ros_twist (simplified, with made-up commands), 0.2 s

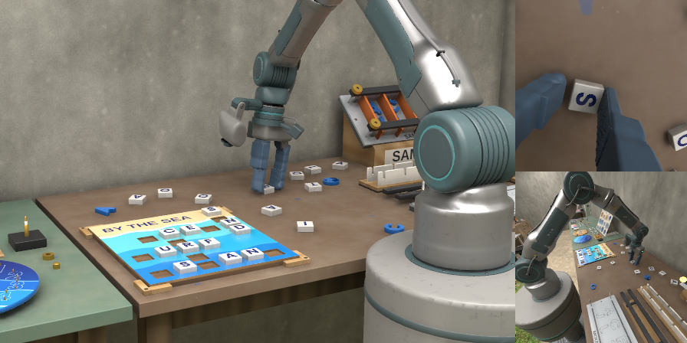R 614 -103 18, -1 18 -98, 1 98 18, 37. Base. Camera -692 1090 528, 71 -65 -26, -67 -74 0

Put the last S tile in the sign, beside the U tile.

twist: {linear: {x: -0.002, y: -0.001, z: 0.001}, angular: {x: 0.02, y: -0.03, z: 0.00}}
gripper: {position: 0.000}
cmd_vel: {linear: {x: 0.000, y: 0.000}, angular: {z: 0.00}}
